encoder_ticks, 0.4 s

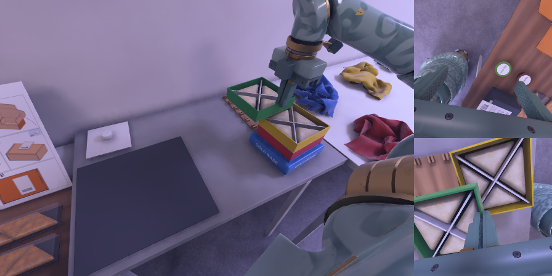R joints 134 96 -102 119 -135 136 74, 369 -466 174, 3 0 -100, -99 17 -2, 2. L joints 120 108 -87 138 152 -136 -8, 285 429 155, -1 0 -100, 100 0 -1, 110. Torso joints 219. Base. Head -40 46. Camera 182 -52 453, 54 -45 -71, -64 -77 0
3578,3139,893,3406,517,3595,2885,2,3416,3281,1057,3617,3776,505,1953,110,219,0,0,2048,1594,2566

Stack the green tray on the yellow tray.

3612,3198,893,3439,459,3668,2810,0,3416,3281,1054,3617,3773,507,1951,110,219,0,0,2048,1596,2566
